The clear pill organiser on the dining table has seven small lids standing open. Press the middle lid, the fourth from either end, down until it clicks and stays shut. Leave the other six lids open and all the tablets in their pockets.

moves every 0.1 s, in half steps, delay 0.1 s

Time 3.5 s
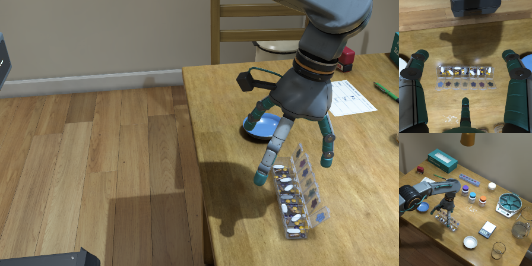C535 R531615398477597500547512587142t500418647i571541647m429541647e471528406

R500498500
hold
R500502500
R498514499500502500500
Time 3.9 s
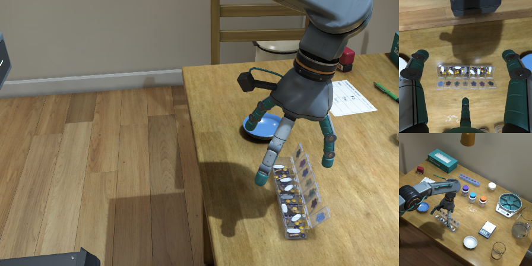C535 R531615398477597499547512587142t500418647i571541647m429541647e471529406

R496530499
R493540499
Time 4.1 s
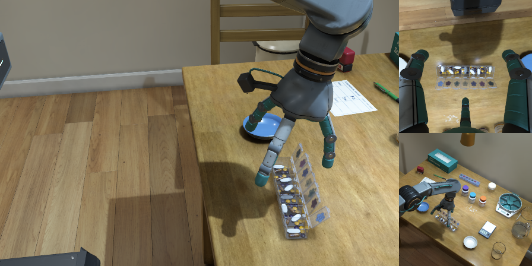C535 R531616398477597499548512587142t500418647i571541647m429541647e471530406

R490538499
R483520501500500503500
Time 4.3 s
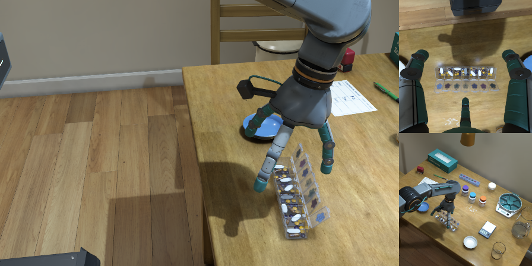C535 R530620398477597500548512587142t500418647i571541647m429541647e471532406

R474504499500500506500
R466486499501500508500
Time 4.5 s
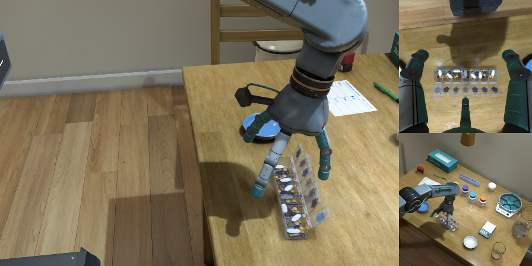C535 R529622398476597500548512587142t500418647i571541647m429541647e471531406

R463478500501500511500
R460478500499500513500
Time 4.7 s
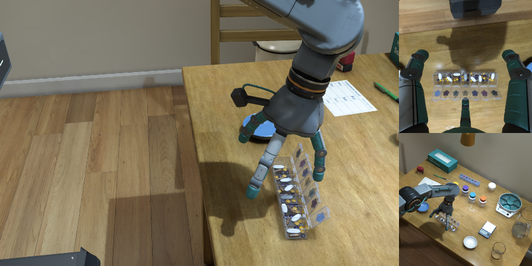C535 R526621398474597500548513587142t500418647i571541647m429541647e471528406

R460484500499500513500
R459492498501500514500
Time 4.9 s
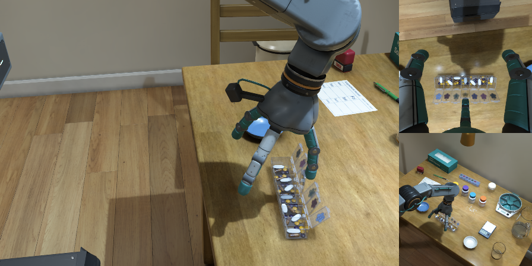C535 R523620398470596500547515587142t500418647i571541647m429541647e470526406

R460500500501500514500
R463512500501500511500
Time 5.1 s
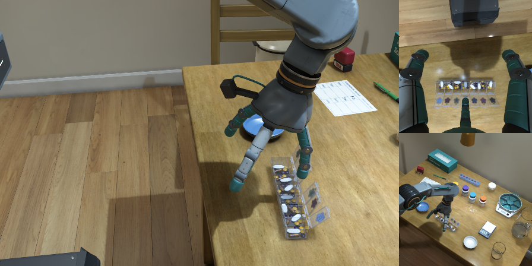C535 R520619398467594500547516587142t500418647i571541647m429541647e470525406

R467520501499500507500
R476524500499500504500
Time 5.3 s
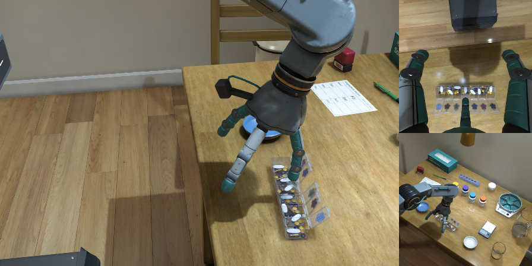C535 R517620398464593500546518587142t500418647i571541647m429541647e470525406

R484526500
R490528499
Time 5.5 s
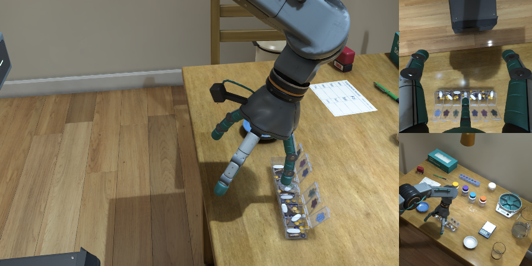C535 R515622398463593500546519587142t500418647i571541647m429541647e470526406

R489528501
R484532500
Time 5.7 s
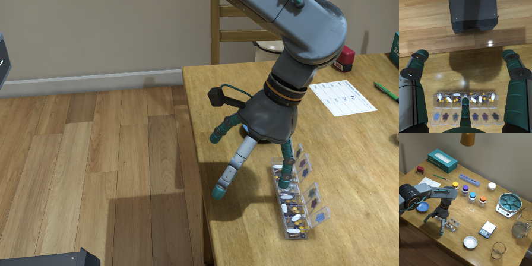C535 R515624398464593500546518587142t500418647i571541647m430541647e470525406

R484536500
hold
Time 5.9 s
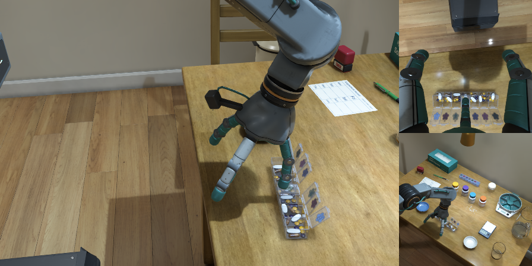C535 R514625398466594500547517587142t500418647i571541647m430541647e470523406

R487530499
Rm498501500
